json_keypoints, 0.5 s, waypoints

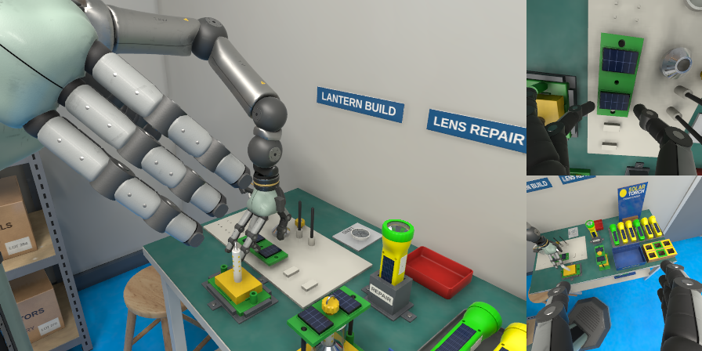R 457 -205 484, 53 43 -73, 60 -80 -3, 126, tips 0 -75 145, 23 74 147, 0 74 147, -23 74 147. L 457 324 62, 2 0 -100, 67 74 2, 56, tips 0 38 145, 23 -102 129, 0 -36 146, -23 -103 129. Base. Camera 569 -464 587, -14 90 -41, 99 14 -2
{"right": {"points": [394.2, -256.4, 571.9, 413.4, -146.5, 486.6, 501.5, -262.9, 481.5], "thumb": [0.0, -75.3, 145.1], "index": [23.0, 73.6, 146.7], "middle": [0.0, 73.6, 146.7], "ring": [-23.0, 73.6, 146.7]}, "left": {"points": [455.0, 323.4, 181.8, 482.7, 352.1, 62.4, 431.8, 295.6, 61.2], "thumb": [0.0, 37.7, 145.1], "index": [23.0, -102.4, 128.7], "middle": [0.0, -36.0, 146.4], "ring": [-23.0, -102.6, 129.0]}, "base": [0.0, 0.0, 0.000]}

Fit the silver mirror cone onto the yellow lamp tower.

{"right": {"points": [393.2, -255.8, 572.1, 412.6, -145.9, 486.8, 500.7, -262.4, 481.9]}, "left": {"points": [437.7, 368.1, 192.3, 473.2, 414.2, 80.2, 453.5, 338.4, 70.5], "thumb": [0.0, 39.4, 145.1], "index": [23.0, -102.5, 128.6], "middle": [0.0, -37.3, 146.4], "ring": [-23.0, -102.9, 128.7]}, "base": [0.1, -0.1, 0.000]}
